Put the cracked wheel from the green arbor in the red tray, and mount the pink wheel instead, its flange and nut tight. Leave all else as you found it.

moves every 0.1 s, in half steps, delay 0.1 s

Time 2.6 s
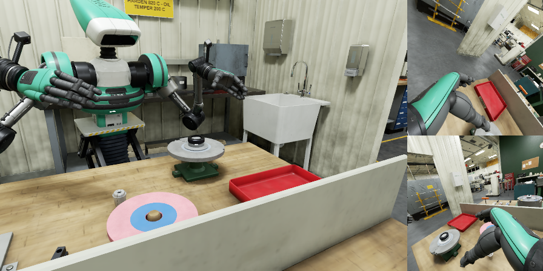C519 R435527394572555542564470430096t515488623i521606624m504606625r487607622l472604602e337566431 L528528468506535407402484487096t515512623i521394624m504394625r487393622l472396602e493581554

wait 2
Li501500500r500511501l500502501
Li502500500m501500500r500542494l502524507
Lm502500500r502564467l506554496
Lr503553448l507562468
Li501500500r502525453l504540454
Lr501504475
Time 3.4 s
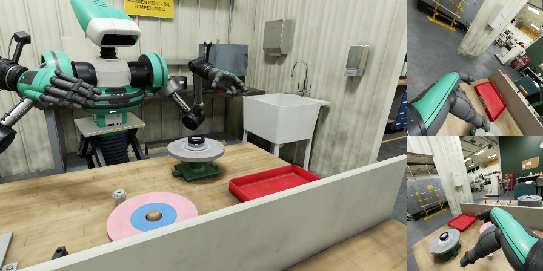C519 R435527394572555542564470430096t515488623i521606624m504606625r487607622l472604602e337566431 L528528468506535407402484487096t515512623i523394624m506394625r490460582l478458588e493581554

Ll500500485
Lr500500498l501500497
Lr500500498l501500496
Ri501500500r500489501l500498501 Ll500499497
Ri502500500m501500500r500458494l502476507 Ll501500498
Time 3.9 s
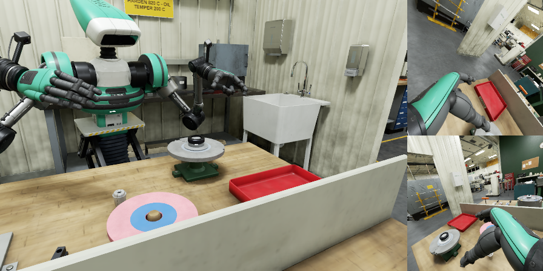C519 R435527394572555542564470430096t515488623i521606624m504606625r487605622l472604602e337566431 L528528468506535407402484487096t515512623i524395624m506394625r490460567l478461560e493581554

Rm502500500r502436467l506446496 Ll500500499
Rm502500500r503447447l507438468
Ri501500500r502475452l504460454
Rl502487464
hold
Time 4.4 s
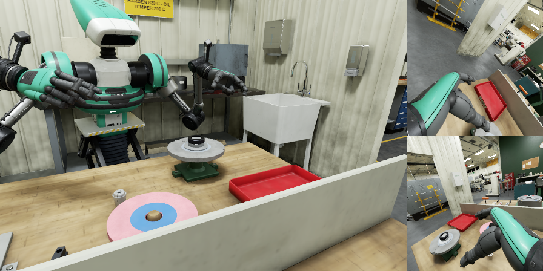C519 R435527394572555542564470430096t515488623i524605624m506606625r490540569l478538566e337566431 L528528468506535407402484487096t515512623i524395624m506394625r490460566l478461560e493581554

Rr500500498
Rl501500498 L498498497502502499500
L485494487503510495500
Rl500500498 L464486470508522484500
Rl500500498 L442478452513538472500
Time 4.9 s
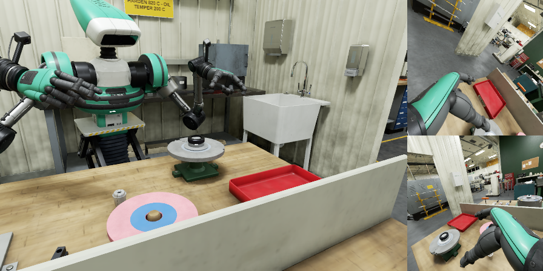C519 R435527394572555542564470430096t515488623i524605624m506606625r490540567l479539562e337566431 L525528466503537407401487492096t515512623i524395624m506394625r490460566l478461560e494581553

L418474437519552462500
Rl500500498 L395474434523562452500
L380478437524570440500
L370486444524576433500e541442478
L369498455523580429500e544432481
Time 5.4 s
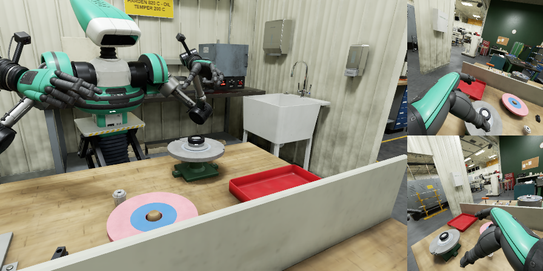C519 R435527394572555542564470430096t515488623i524605624m506606625r490540567l478539559e337566431 L495523448476564427420530552096t515512623i524395624m506394625r490460566l478461560e504568546

L377510472523580426500e542428485
L391520484520578428500e537426489
L407526494515574432500e532426495
L427532504513568439500e526430500
L446532509512562447500e521434504
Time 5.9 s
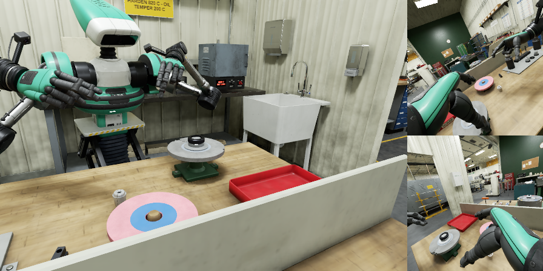C519 R435527394572555542564470430096t515488623i524605624m506606625r490540567l478539559e337566431 L468530444488590458499542591096t515512623i524395624m506394625r490460566l478461560e514548543

L465528510508554455500e518440506
L477524510506544465500e513450510
L486520508505534474500e509460508
L492512506504524482500e506470508
L497508505501514489500e504484505
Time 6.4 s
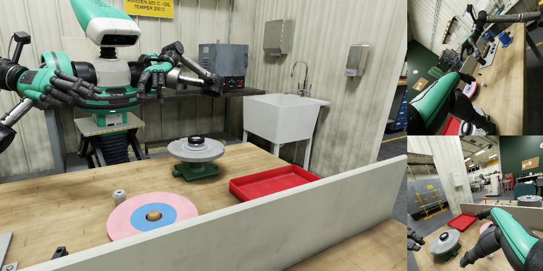C519 R435527394572555542564470430096t515488623i524605624m506606625r490540567l478539559e337566431 L463537447503594466544529585096t515512623i524395624m506394625r490460566l478461560e517535544

L500500503499506496500e502492506
L500500500500502500500
hold
L498500501
hold
R500496503
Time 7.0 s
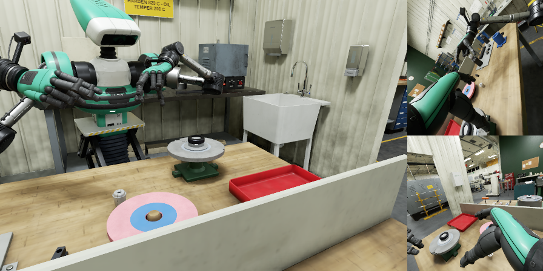C519 R435527394572555542564470430096t515488623i524605624m506606625r490540567l478539559e337566431 L463537447504594466547528584096t515512623i524395624m506394625r490460566l478461560e517534545

R504492505503500498500
R509486511509498493500e499498498
R514478517516496488500e496496498
R516470523522496486500e496494495
R518460529529496482500e496494495
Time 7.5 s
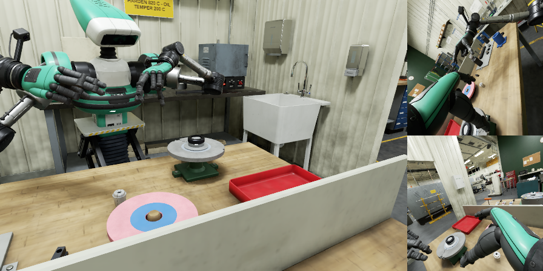C519 R437522398575544549564473428096t515488623i524605624m506606625r490540567l478539559e336565430 L463537447504594466547529584096t515512623i524395624m506394625r490460566l478461560e517534545

R521452534537494479500e496492495
R522446538546490477500e496488495
R521440540553488474500e495488497
R517436538563486474500e493488495
R513432536572484475500e492488493
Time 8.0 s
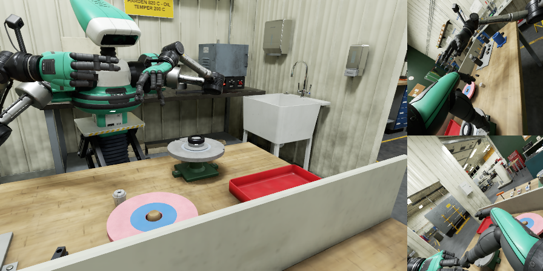C519 R443505409574501567567494426096t515488623i524605624m506606625r490540567l478539559e335562429 L463537447504594466547529584096t515512623i524395624m506394625r490460566l478461560e517534545

R511432530580482476500e491486495
R508434519587478475500e491484495
R505438506597476478500e491482495
R503448495604474480500e491482495
R502458480610472482500e489482496 L500500500
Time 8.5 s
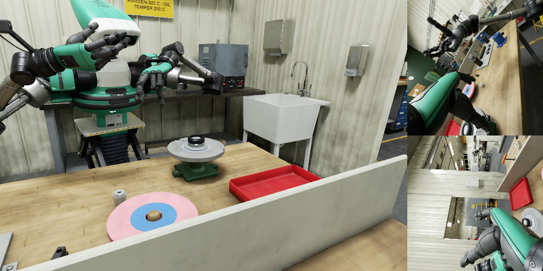C519 R444485412555433550582533454096t515488623i524605624m506606625r490540567l478539559e333557427 L463537447504594466547529584096t515512623i524395624m506394625r490460566l478461560e517534545

R503470465618470482500e492482496
R501480453622470481500
R500492444624470480500
R498502443623468475500
R498510446623468472500e505492493
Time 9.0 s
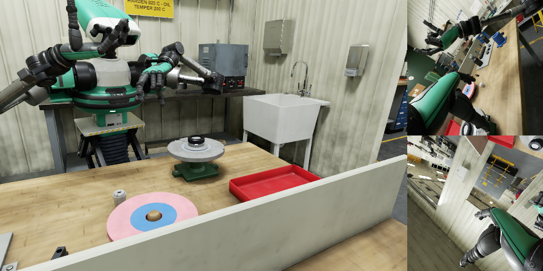C519 R444481395537414465593530524096t515488623i524605624m506606625r490540567l478539559e332553426 L463537447504594466547528584096t515512623i524395624m506394625r490460566l478461560e517534545

R500516452622468471500e505486491
R504526459621470466500e508486491
R506538472621472466500e509490493
R509548485618474466500e509490493
R513556495617478467500e508490491
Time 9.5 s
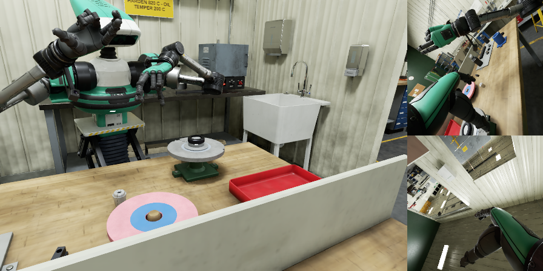C519 R445492384539483410580457542096t515488623i524605624m506606625r490540567l478539559e333550423 L463537447504594466547528584096t515512623i524395624m506394625r490460566l478461560e517534545

R514562505615484468500e508488491
R511568514615488471500e507486492
R505576519614494477500e501482494
R495580517610502485500e496476495
R483580508599508496500e488472497
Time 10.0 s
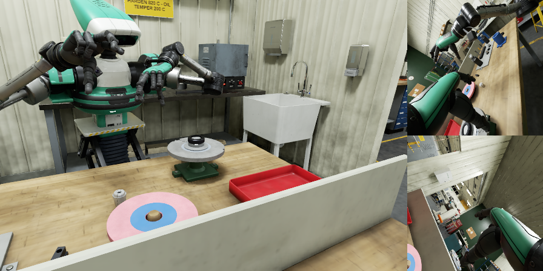C519 R448515388550561439563426478096t515488623i524605624m506606625r490540567l478539559e334546422 L463537447504594466547529584096t515512623i524395624m506394625r490460566l478461560e517534545

R472576497583512506500e482470499
R461566490570512509500e472470504
R457554490560512509500e472472507
R454544493553512509500e475476507
R456534499547510509500e473476508
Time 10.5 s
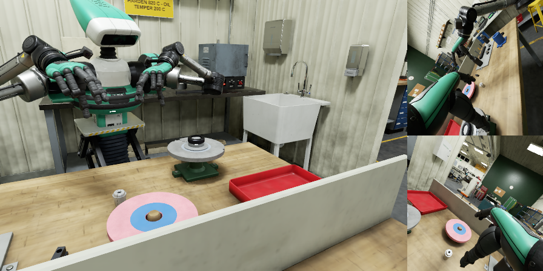C519 R437533388540590484562461432096t515488623i524605624m506606625r490540567l478539559e327539423 L463537447504594466547529584096t515512623i524395624m506394625r490460566l478461560e517534545

R460528501543510507500e478480507
R464518503539510505500e482482506
R467516506535508503500e483486508
R471508505530508502500e489488506
R477506506522506503500e491488505
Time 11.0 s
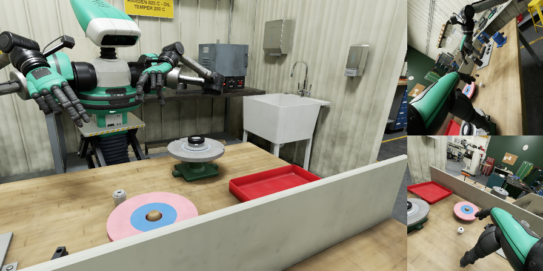C519 R427539390536592514556490418096t515488623i524605624m506606625r490540567l478539559e322534425 L463537447504594466547529584096t515512623i524395624m506394625r490460566l478461560e517534545

R482504506517504502500e491490505
R487502503514504502500
R493500501508502501500
hold
hold
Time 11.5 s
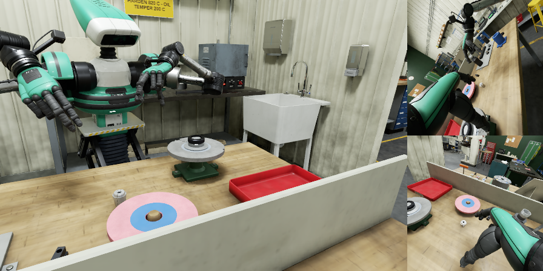C519 R424539391536591523554500416096t515488623i524605624m506606625r490540567l478539559e320533426 L463537447504594466547528584096t515512623i524395624m506394625r490460566l478461560e517535545

hold
B501501500
B506505498
B513510495
B520516492
R509502498 B526521490
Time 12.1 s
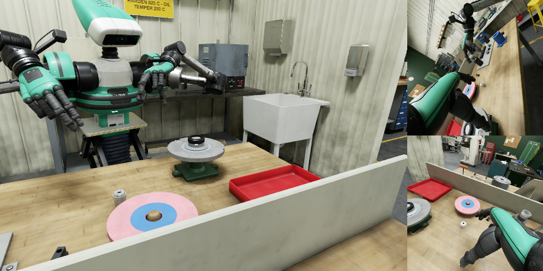C519 R428539389536591522553499415096t515488623i524605624m506606625r490540567l478539559e325533425 L467537445504594466548528583096t515512623i524395624m506394625r490460566l478461560e524535542

B532525488
B535528487
B536529486
B536529486
B535527487
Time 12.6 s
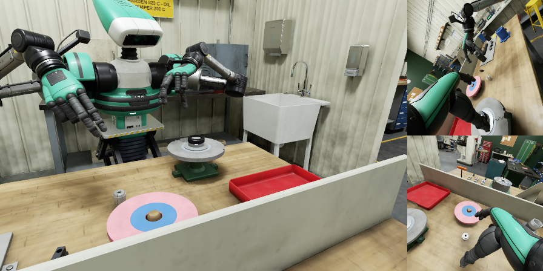C519 R445539382537591520548500413096t515488623i524605624m506606625r490540567l478539559e343533423 L487537436501594466552529581096t515512623i524395624m506394625r490460566l478461560e547535530

B531524489
B525520491
B519516493
B512510495
hold
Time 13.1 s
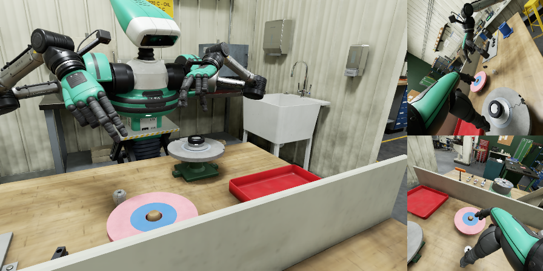C519 R456540377537591519546500411096t515488623i524605624m506606625r490540567l478539559e355533421 L500537429500594466554529579096t515512623i524395624m506394625r490460566l478461560e562535521

hold
hold
hold
hold
hold
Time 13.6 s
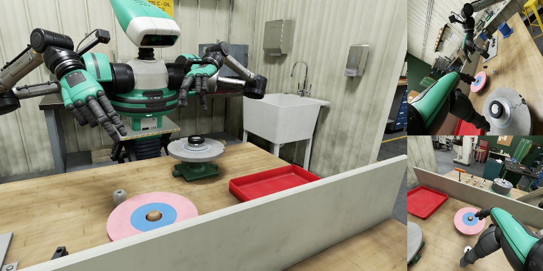C519 R456539377538591519546500411096t515488623i524605624m506606625r490540567l478539559e355533421 L499537429500594466554528579096t515512623i524395624m506394625r490460566l478461560e563535521

hold
hold
L498500501502504499500t500496501i500507501m500504500
L502504499502512499500t500491501i500513501m500509500
L503506498503520498500t500489501i500514501m500512500
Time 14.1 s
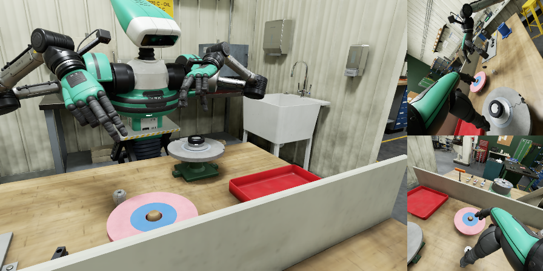C519 R455539377538591519546500411096t515488623i524605624m506606625r490540567l478539559e355533421 L499537429500594467558528577094t515508624i524402625m506398625r490460566l478461560e563535521

L502510496506528495500t500487500i500512500m500512500
L502512496508532494500t500489500i500504500m500512500
L502512496508534494500t500494500i500504500m500505500
L502512496505536493500t500496500m500504500
L500512497505536493500t500494500i500503500r500500499
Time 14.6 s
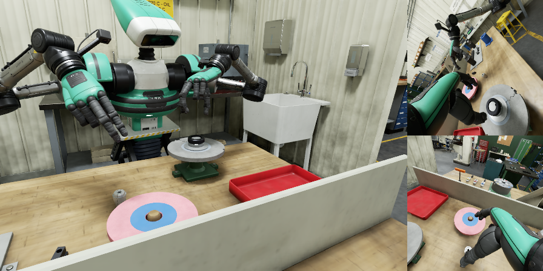C519 R455539377538591519546500411096t515488623i524605624m506606625r490540567l478539559e355533421 L499540428496596473580520557067t515494624i524413626m506412625r490460566l478461560e561537516

L500512497508534494500t500498500i500501500r500499500
L502512496508534494500
L502512496508534494500t500502500
L500512497508534494500
L500512497507534492500
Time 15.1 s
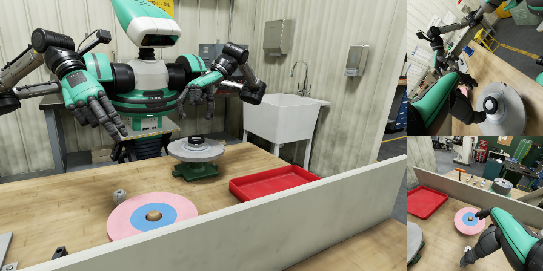C519 R456539377538591519546500411096t515488623i524605624m506606625r490540567l478539559e355533421 L500544428494598482595512529064t515492624i524414626m506413625r490459566l478461560e557538507

L499512496507534492500
L501512494508534494500r500501500
L502512496508534494500e480488465
L500512497508536494500e479486466
L500512497507536492500
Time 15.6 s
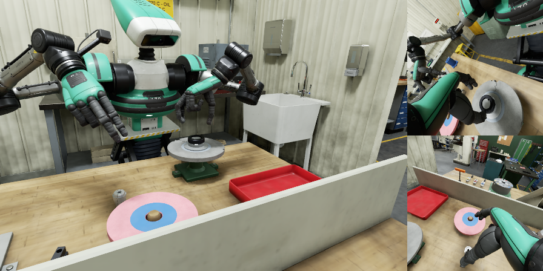C519 R456540377537591519546500411096t515488623i524605624m506606625r490540567l478539559e355533421 L500547427495599491600505497064t515493624i524414626m506413625r490460566l478461560e551536497

L500512497507534492500
L500512497508534494500
L500514497508534494500
L499516496505534493500e475480471
L499522498503534495500e481474479
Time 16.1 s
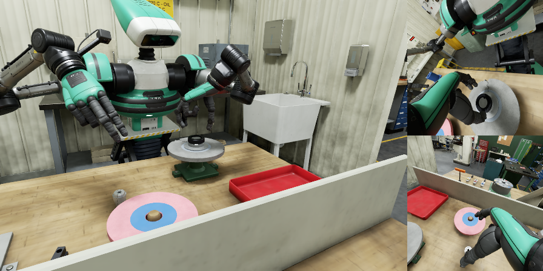C519 R456539377538591519546500411096t515488623i524605624m506606625r490540567l478539559e355533421 L500551426498600498595501468064t515493624i524414626m506413625r490460566l478461560e545534490

L500526500502534496500e484478482
L500530500500534497500e485484484
L500532500500532500500e487486487
L500524500500524500500e491488492
L500514500500514500500e493490495
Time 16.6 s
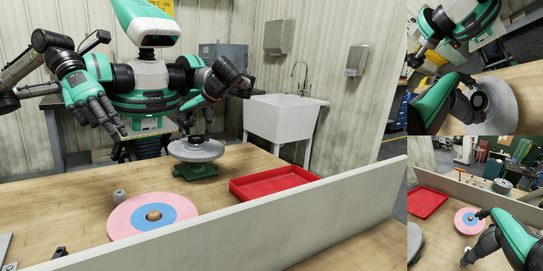C519 R455539377538591519546500411096t515488623i524605624m506606625r490540567l478539559e355533421 L500559426500600500579500439064t515493624i524414626m506413625r490460566l478461560e540528484

L500508503500506500500
hold
L500500500
hold
Lt500497500i500502500m500503500
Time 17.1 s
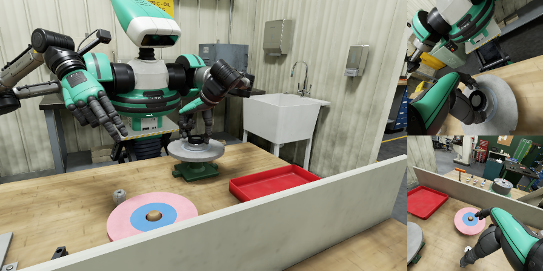C519 R456539377538591519546500411096t515488623i524605624m506606625r490540567l478539559e355533421 L501560426500600500578500437064t515493624i524414626m506413625r490460566l478461560e540527484

L500500497t500491500i500508500m500508500
L499500496t500488500i500511500m500512500e498490497
L500498497t500494500i500507500m500508500
Lt500493499i500501499m500502499r500499499l501500499
Lt501482497i499505499m500505498r500500497l501500497
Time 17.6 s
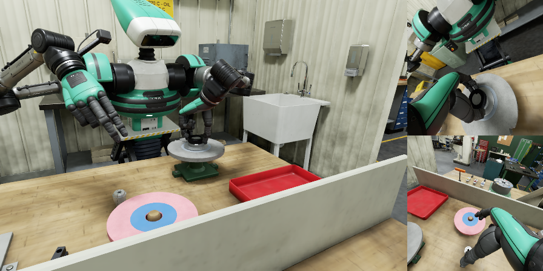C519 R456539377538591519546500411096t515488623i524605624m506606625r490540567l478539559e355533421 L501560425500600500578500437047t516485624i524423625m506423625r490460566l478461559e540526484

Lt502470493i499511498m500511496
Lt502469492i499512498m500513496r500500497
Lt503466490i499516497m500517495r500500497l501500497
L497498502500492500500r500500497e507492505
L497498502500482500500t502468491m500516496r500500497e514492512
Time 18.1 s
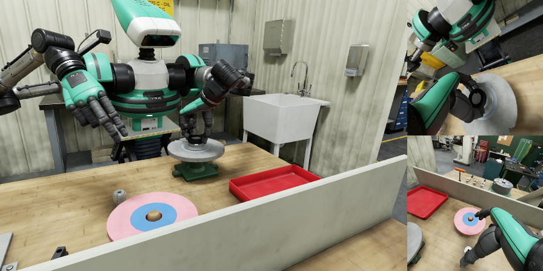C519 R456539377538591519546500411096t515488623i524605624m506606625r490540567l478539559e355533421 L501560425500600500579500439043t515482624i524425625m506424624r490460561l479461555e540525484

L497498502500474500500t503470492i498513497m500514496r500500497l500500498
L497498500500472500500t504473493i498511498m500513497l500500498
L497498500500470500500t507477495i498508499m499510498r500499497l500499498
L496498498500466500500t509480496i498507499m499509498
L496498498500462500500t510482497i498506499m499508498l500499499
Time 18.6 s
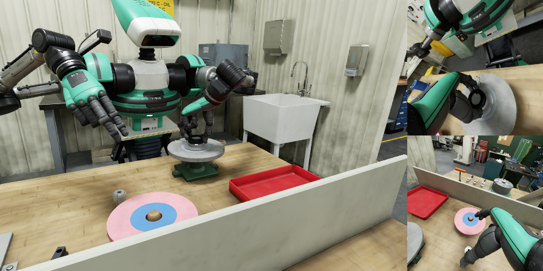C519 R456539377538591519546500411096t515488623i524605624m506606625r490540567l478539559e355533421 L501560425500600500592500461043t511483624i525426625m507423625r490460557l479460552e545526489

L497498500498460501500t510484497i498505499r499499499l500499499
L497498500498450501500t508485498
L497498500500436500500t506482497i498507499r500498499l500499499
L498498501500418500500t503478496i498509499m500510498
L500498503500402500500t501475495i498511498m500510498r500498499e547488573
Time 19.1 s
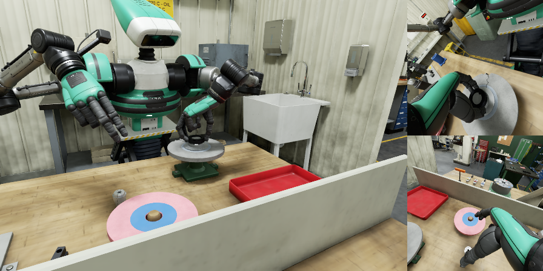C519 R456539377538591519546500411096t515488623i524605624m506606625r490540567l478539559e355533421 L500560425501600500599499514044t518483624i524424625m506424625r490458556l478459551e554527500

L500498503500394500500
L498498501498394501500t501477495
L498498501498398501500t502478495
L498498501500402500500e507456525
L497498500500402500500t502479495i499510498
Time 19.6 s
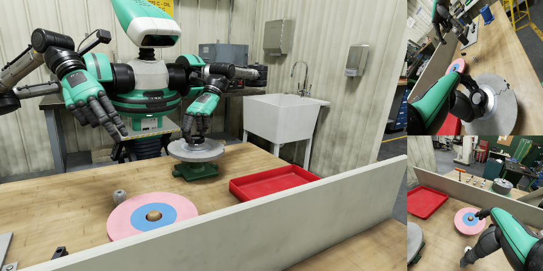C519 R456539377538591519546500411096t515488623i524605624m506606625r490540567l478539559e355533421 L500560425500600501545499589043t517482625i524424625m506424625r490457556l478458551e561519514

L497498500500400500500
L497498500502396499500t501480496m500510498
L499498498502394499500e463462440
L499498498500394497500
L500498500502392496500e440460423
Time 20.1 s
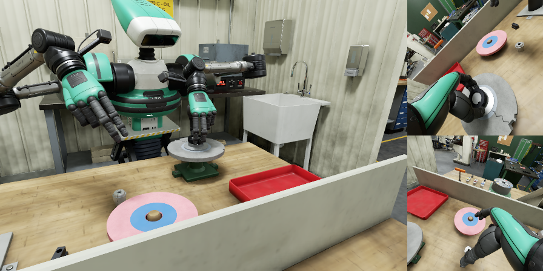C519 R456540377537591519546500411096t515488623i524605624m506606625r490540567l478539559e355533421 L500560425499600500453499588043t516482624i524424625m505424625r490457556l478458551e554510503

L500498500503392498500e428462421
L500500500503394498500e423454434
L501498502500424497500e437458455
L501498502500466497500
hold
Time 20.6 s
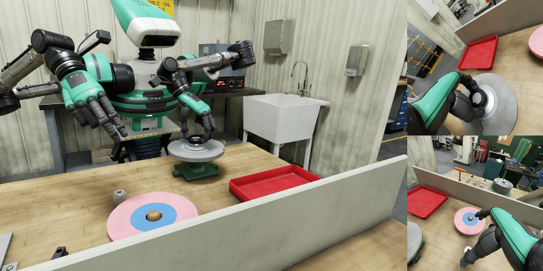C519 R455539377538591519546500411096t515488623i524605624m506606625r490540567l478539559e355533421 L500560424500600500406500533043t516482624i524424625m505424625r490457556l478458551e539501489

hold
Lt501482497i498509499m501509498
Lt500492499i499504500m500504499
Lt499500500i500499500m500499500e497490502
Lt500501500
